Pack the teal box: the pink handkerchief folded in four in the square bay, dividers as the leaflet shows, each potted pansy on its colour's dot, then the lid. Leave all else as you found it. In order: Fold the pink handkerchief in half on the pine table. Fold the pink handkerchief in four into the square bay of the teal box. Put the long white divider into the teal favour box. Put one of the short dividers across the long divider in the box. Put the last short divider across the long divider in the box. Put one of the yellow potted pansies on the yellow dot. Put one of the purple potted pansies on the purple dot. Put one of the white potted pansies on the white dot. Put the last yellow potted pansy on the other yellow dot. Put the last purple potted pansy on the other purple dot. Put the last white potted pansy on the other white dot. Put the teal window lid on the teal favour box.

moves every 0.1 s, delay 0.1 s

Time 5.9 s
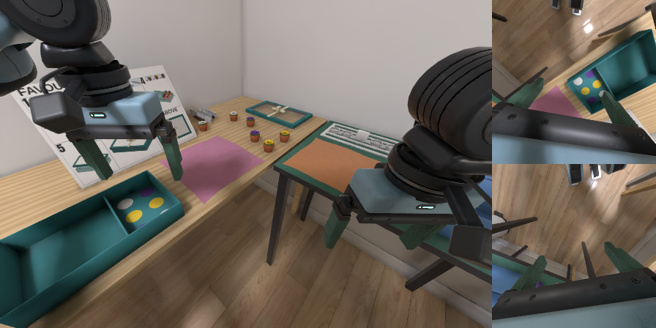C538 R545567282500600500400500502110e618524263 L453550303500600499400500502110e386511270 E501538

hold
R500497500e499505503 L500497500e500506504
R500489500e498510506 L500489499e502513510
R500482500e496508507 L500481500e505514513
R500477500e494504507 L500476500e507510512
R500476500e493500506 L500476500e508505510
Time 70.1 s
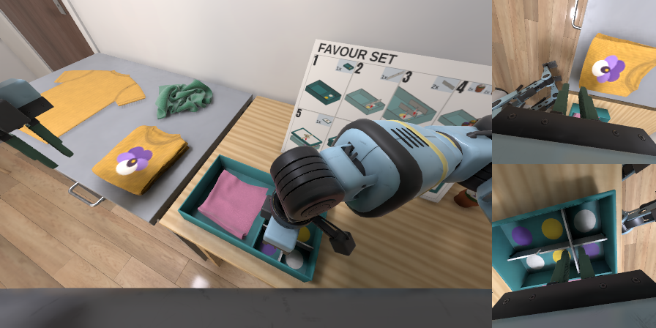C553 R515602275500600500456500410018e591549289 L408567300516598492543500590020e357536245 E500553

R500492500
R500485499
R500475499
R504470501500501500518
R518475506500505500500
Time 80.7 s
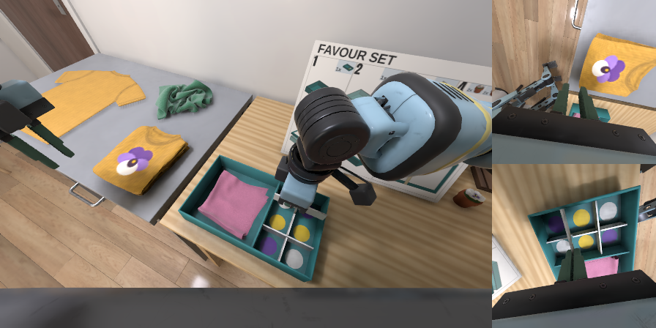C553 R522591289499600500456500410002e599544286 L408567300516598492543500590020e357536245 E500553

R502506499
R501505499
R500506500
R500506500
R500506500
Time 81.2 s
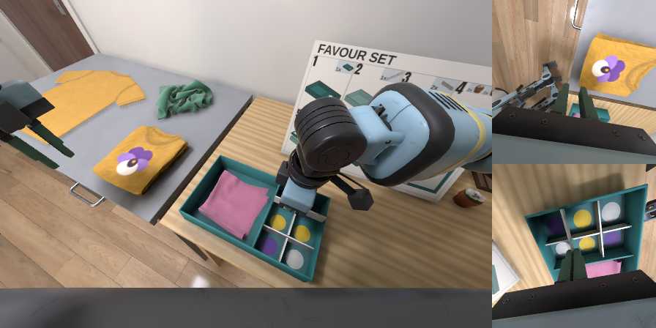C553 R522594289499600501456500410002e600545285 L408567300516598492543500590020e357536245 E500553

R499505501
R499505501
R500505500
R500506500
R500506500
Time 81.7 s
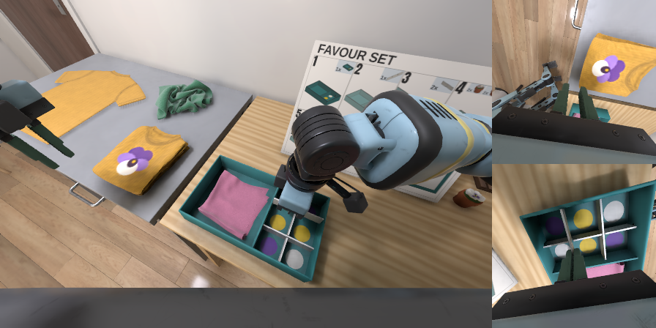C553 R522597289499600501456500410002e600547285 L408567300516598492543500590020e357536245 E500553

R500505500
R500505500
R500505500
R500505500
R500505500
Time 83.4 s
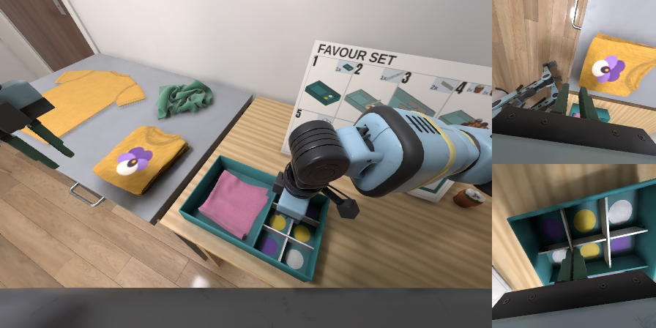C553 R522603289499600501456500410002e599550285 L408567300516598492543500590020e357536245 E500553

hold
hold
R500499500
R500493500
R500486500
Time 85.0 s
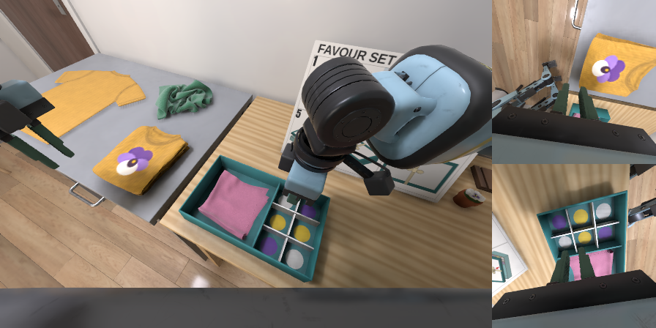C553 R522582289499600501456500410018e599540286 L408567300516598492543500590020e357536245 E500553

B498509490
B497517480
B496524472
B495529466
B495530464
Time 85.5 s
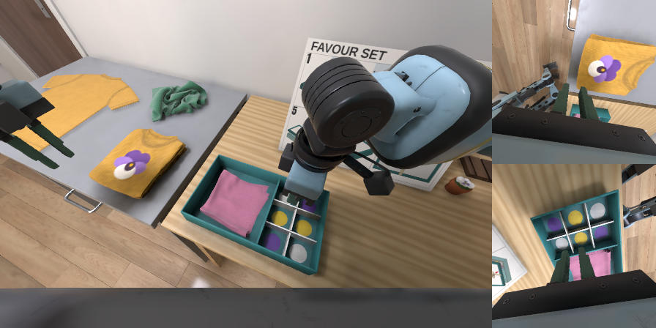C553 R522582289499600501456500410018e599540288 L408567300515598492543500590020e358536244 E500553

B495529464
B495526468
B496521475
B497513485
hold
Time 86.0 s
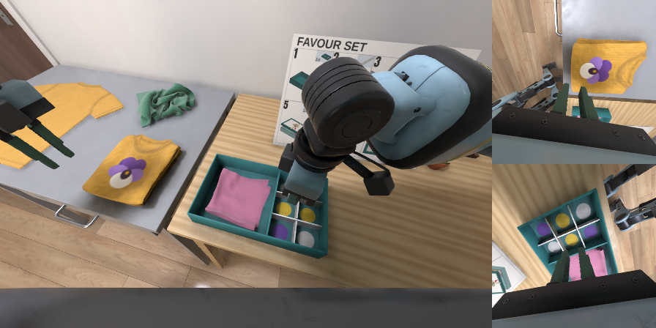C553 R522582289499600501456501410018e599540287 L408568300516598492543500590020e358536245 E500553

hold
hold
hold
hold
hold
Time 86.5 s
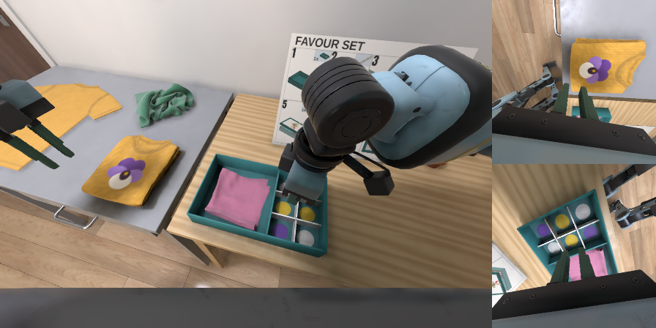C553 R522582289499600501456500410018e599540286 L408567300516598492543500590020e357536245 E500553

hold
R507500500500501500540
R515501500500502500540
R526501500500503500540
R536501500500504500500
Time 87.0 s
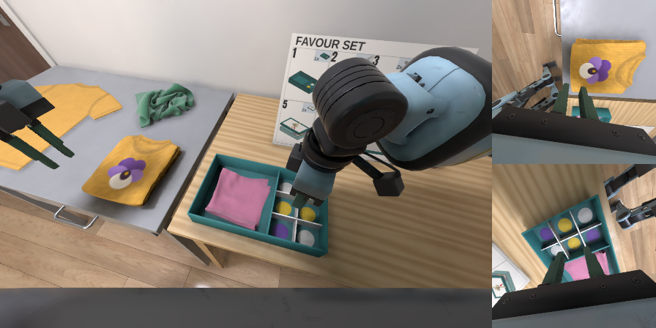C553 R529583289499600501453500412051e605540283 L408567300516598492543500590020e357536245 E500553

R545502500500505500500
R550502500500506500500
R552502499500506500500
R553502497499506500500e540497453
R552501496499507499500e536495452
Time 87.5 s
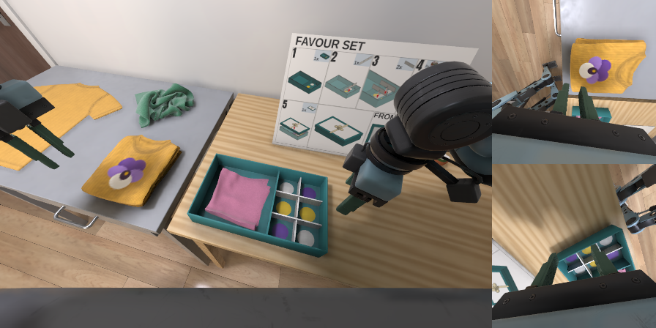C553 R552584288499600501445500416062e623541267 L408567300516598492543500590020e357536245 E500553

R552501495500507499500e532497449
R552502493500506500500e527497446
R552501491500506500500e523495444
R550501487500506499500
R549502483500507499500
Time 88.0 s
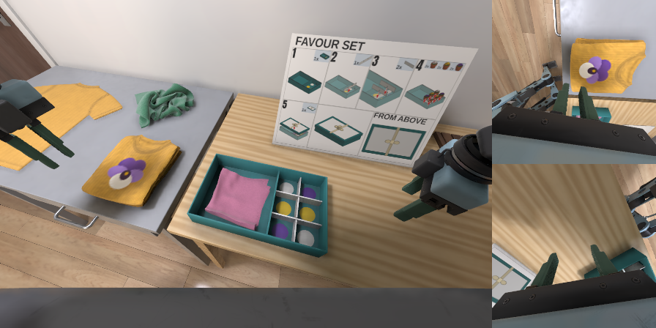C553 R581584284499600501435500424062e639539238 L408567300516598492543500590020e357536245 E500553

R548502479500507499500
R547501476500506500500
R544501473500506500500
R543501471500507499500e495495445
R541502468500507499500
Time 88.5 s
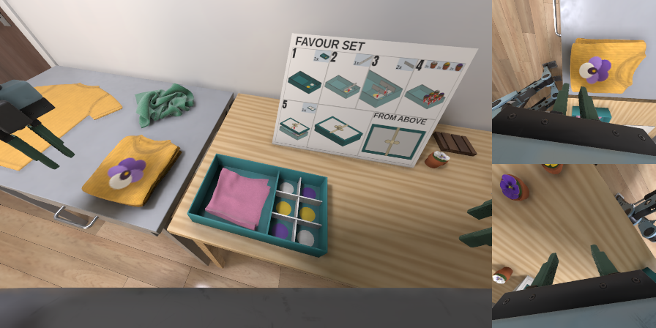C553 R606585271499600501426500432062e643534206 L408568300516598492543500590020e357536245 E500553

R540502466500506500500
R538502463499506500500
R536502463499506500500
R531503467500506499500e481497459
R526505471500505499500e483501468
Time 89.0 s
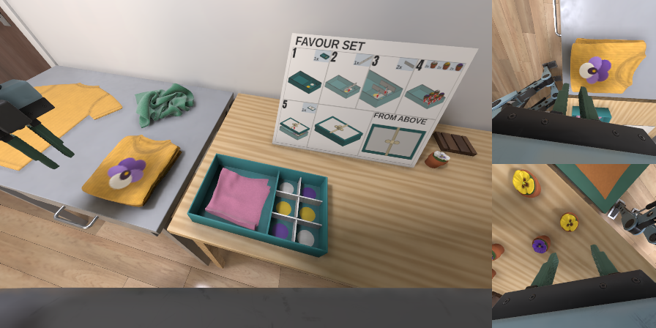C553 R628586250500600500418500442062e633531173 L408567300516598492543500590020e357536245 E500553

R517508482
R508511492500501500500
R502508498
hold
R500500500
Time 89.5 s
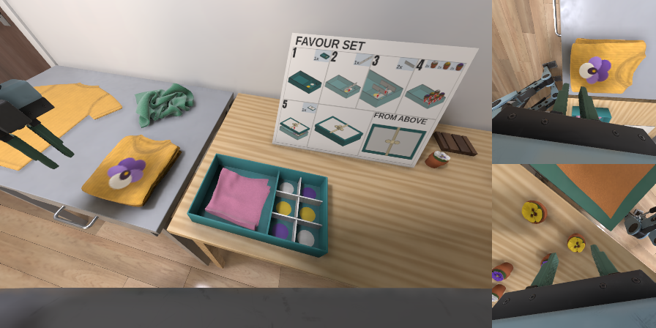C553 R633590244500600500417500444062e630531167 L408567300516598492543500590020e357536245 E500553

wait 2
R499506499500501500494
R498511498
R498516497499500500500
R498519497
R499518498e501504501
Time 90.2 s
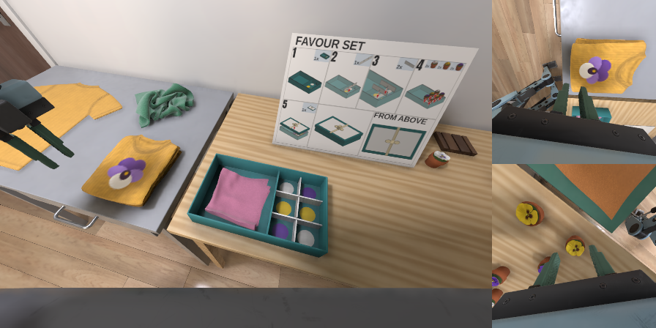C553 R632594244500600500417500445056e630531167 L408567300516598492543500590020e357536245 E500553

R500513499
R500507500
hold
hold
hold
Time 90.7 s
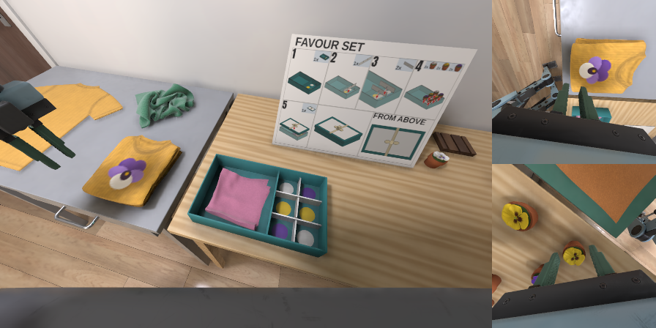C553 R632601243500600500417500445056e630532168 L408568300516598492543500590020e357536245 E500553

R500500500500500500478
hold
hold
hold
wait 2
R500493500500500500490
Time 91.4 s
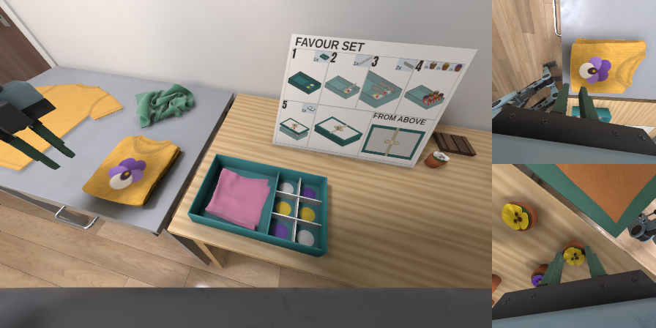C553 R632601243500600499417500445040e630532168 L408568300516598492543500590020e357536245 E500553

R500484500
R500472500
R498464502e499499498
R490465512500501500500e506501510
R480472524e515502526
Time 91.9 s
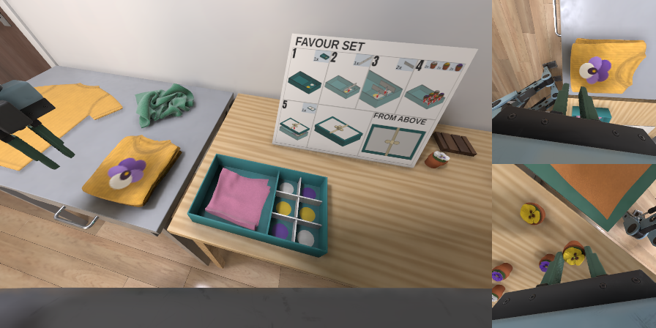C553 R631587244500600500416500445040e629530167 L408567300515598492543500590020e357536245 E500553

R472484535e522502540
R467495540500501500500e523503548
R463500541e520503556
R461500538500501501500e516506557
R459499535500501501500
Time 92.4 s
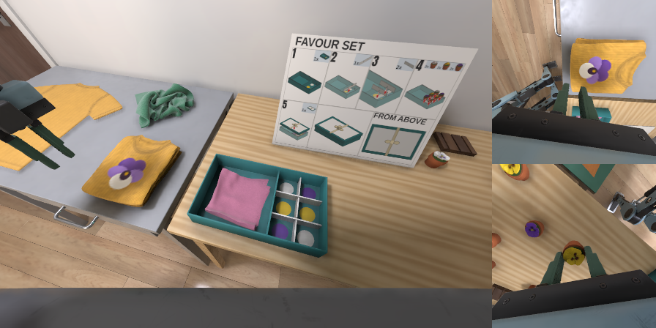C553 R614581264501600499416500446040e640532188 L408567300515598492543500590020e357536245 E500553

R457499533
R454501530
R453500527500501500500
R451500523
R450500519
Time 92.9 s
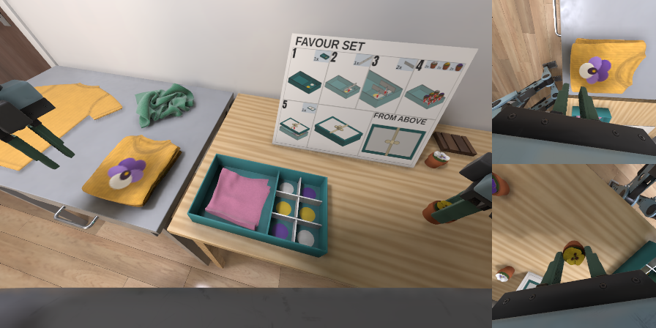C553 R590581280501600499415500448040e643537222 L408568300515599492543500590020e357536245 E500553

R448500514500501501500e483508557
R447499511e477503556
R447499509500501500500
R447500508
R446501507
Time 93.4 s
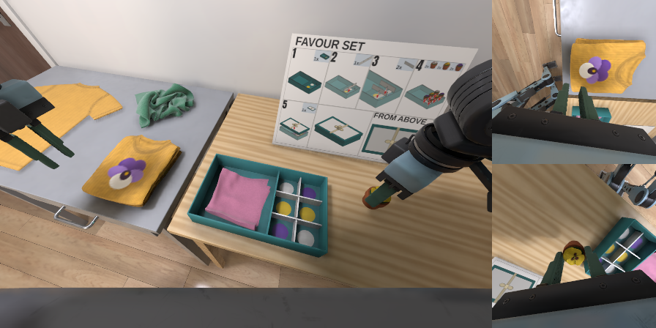C553 R562581288501600499414500449040e632541254 L408567300515599492543500590020e357536245 E500553

R445500506501501501500
R446500505
R447500505500501500500e454498539
R452500505e457497532
R459502504e462499524
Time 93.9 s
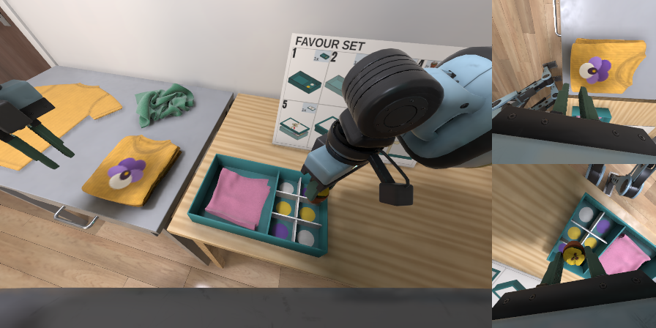C553 R532581291501600500413501451040e609542279 L408567300515599492543500590020e357536245 E500553

R473507502
R487511501
R496509500
hold
hold
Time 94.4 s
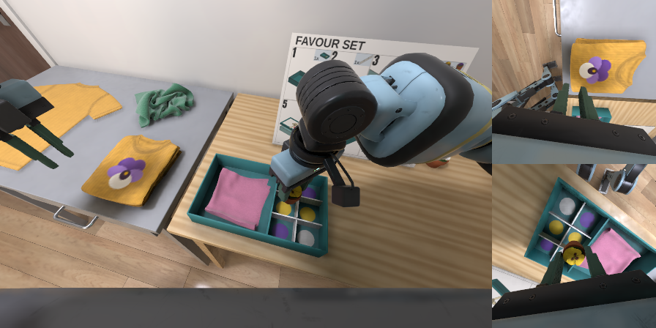C553 R522585292500600500413500451040e598543287 L408567300516598492543500590020e357536245 E500553

hold
hold
R501506500
R501513499500501500500
R501519499
R500523500
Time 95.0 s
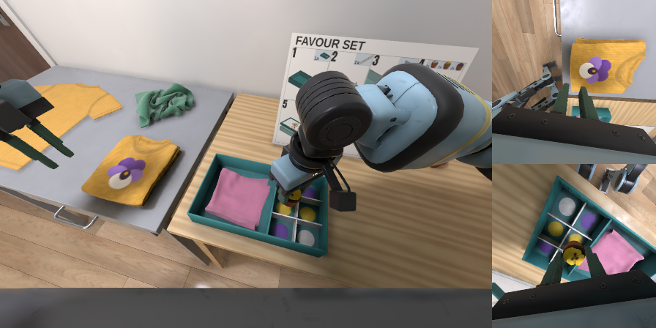C553 R523589291500600500413500451040e598545286 L408567300516598492543500590020e357536245 E500553

R500521500
R500516500
R500512500
R500510500
hold
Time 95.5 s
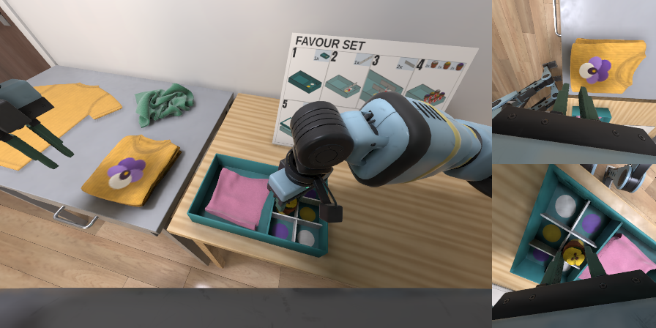C553 R523598291500600500413500451040e599551285 L408567300516598492543500590020e357536245 E500553

hold
hold
R500500500
R500500500500500500510
R500500500500500500507
hold
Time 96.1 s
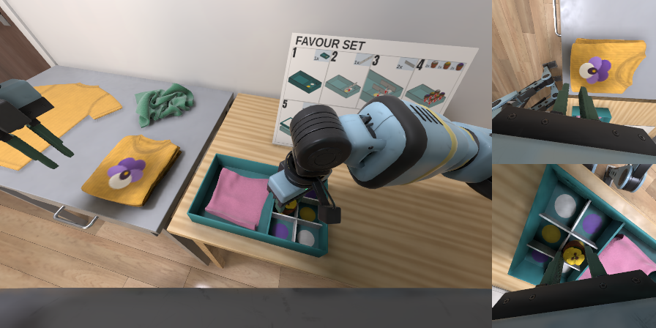C553 R523599291500600500413500451048e599551285 L408567300516598492543500590020e357536245 E500553

hold
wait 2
R500496500
R500490500
R500484500
R500480500
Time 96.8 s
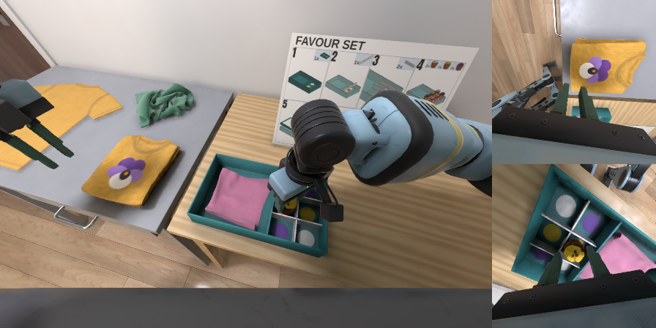C553 R523595291500600500413500451047e599549285 L408567300516598492543500590020e357536245 E500553

R500478499
R500479499e499485502
R500482500
R500487500
R500494500
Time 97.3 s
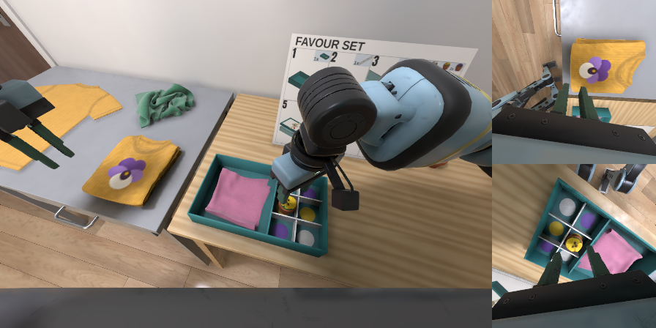C553 R523586291500600500413500452047e598544286 L408567300516598492543500590020e357536245 E500553

hold
hold
hold
B500498500
B499492500
B498485500
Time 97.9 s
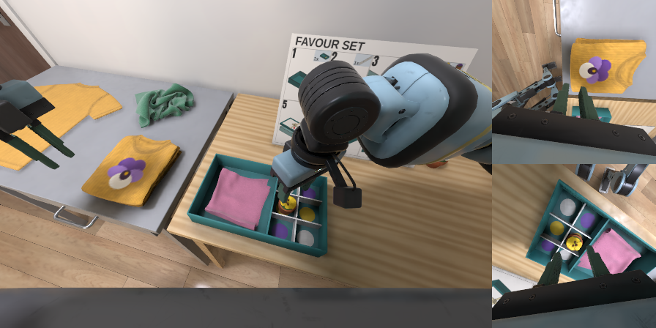C553 R523585291500600500413500452047e598543286 L408568300516598492543500590020e357536245 E500553

B497478500
B497473500
B497469500
B497468501
B496469501
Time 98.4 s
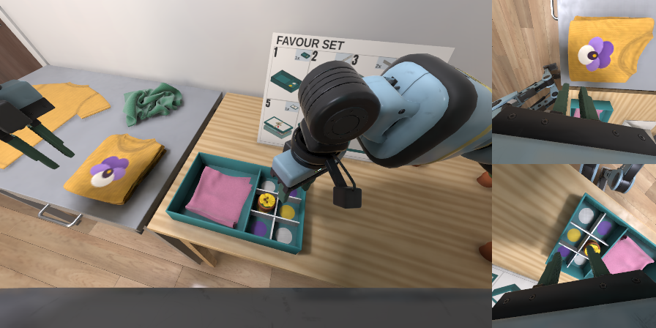C553 R523585291500600500413500452047e596543286 L408568300516598492543500590020e355536245 E500553

B496473500
B497479500
B499486500
B500493500
hold
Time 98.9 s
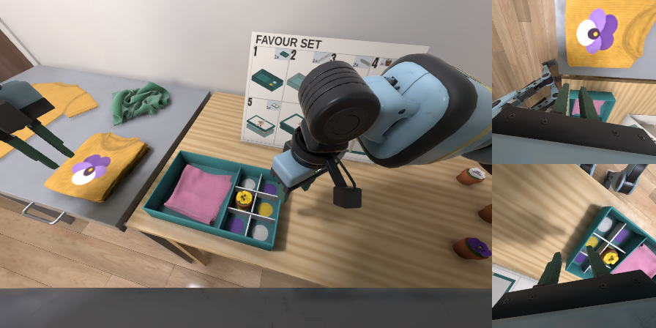C553 R523585291500600500413500451047e598543286 L408567300515599492543500590020e356536245 E500553

hold
hold
hold
hold
R507500499500500500515
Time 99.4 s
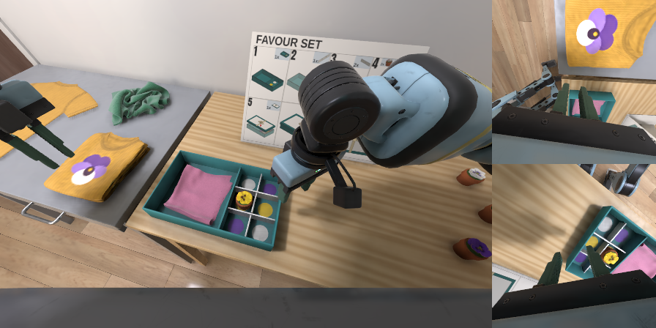C553 R523585291500600500413500452047e598543286 L408567300516598492543500590020e357536245 E500553

R514500499
R525501498
R534501498
R543501497
R549501496
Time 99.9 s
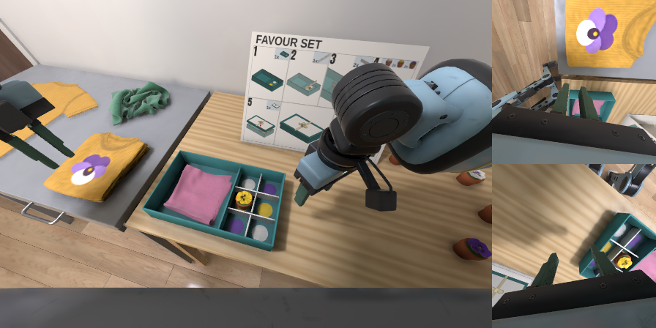C553 R535585291500600500413500451062e608544280 L408567300516598492543500590020e357536245 E500553

R551501495
R552500495
R551500494e536493453
R550501493e533492450
R551501492e529494447
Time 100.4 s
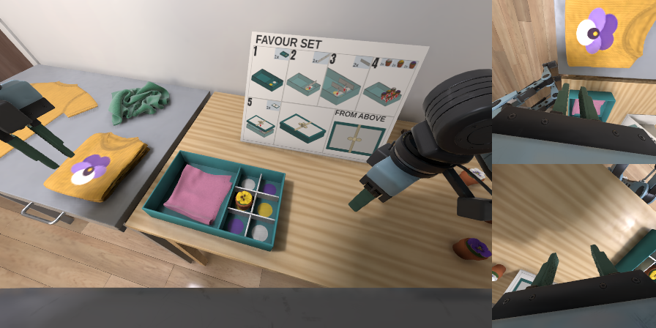C553 R563585287500600500413500451062e630543258 L408567300516598492543500590020e357536245 E500553

R551501491e524493446
R550501489
R549501487
R548501483
R547501481
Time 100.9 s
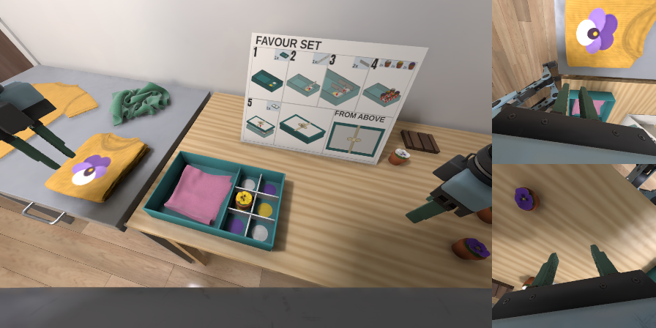C553 R590587281500600500413500451062e642539228 L408568300516598492543500590020e357536245 E500553

R547501479e503491445
R546501478
R540502480501500500500
R533504483
R521508489
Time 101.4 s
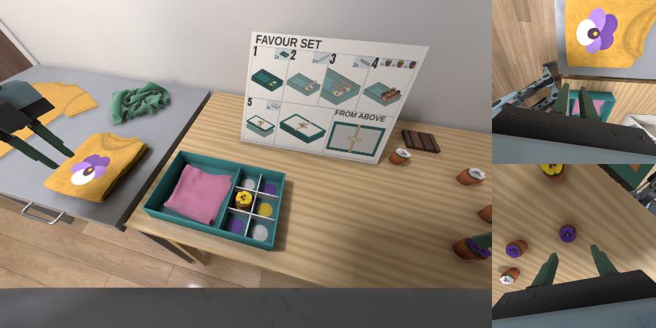C553 R614587270500600501413500451062e642533200 L408567300516598492543500590020e357536245 E500553

R509511495
R503508500
hold
hold
hold
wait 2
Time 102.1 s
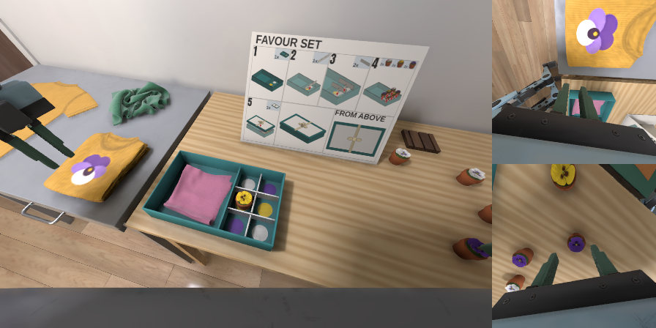C553 R618590267500600500413500451062e641531194 L408567300516598492543500590020e357536245 E500553

R499505498500500500494
R498511497
R498516496
R498518497
R499517498
